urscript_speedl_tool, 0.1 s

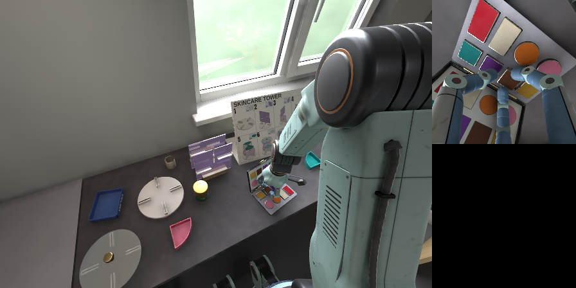R 224 637 379, 5 99 11, -79 11 -60, 25, tips 0 -19 146, 18 10 146, -19 9 146. Base. Camera 669, 0 71 71, 100 0 0

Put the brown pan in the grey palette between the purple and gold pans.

speedl(in_tool([-0.003, 0.004, 0.012, 0.00, 0.00, 0.00]), a=5)
rq_move(237)
set_thumb([0.000, 0.000, 0.000])
set_index([0.000, 0.000, 0.000])
set_middle([0.000, 0.000, 0.000])
set_base([0.000, 0.000, 0.00])
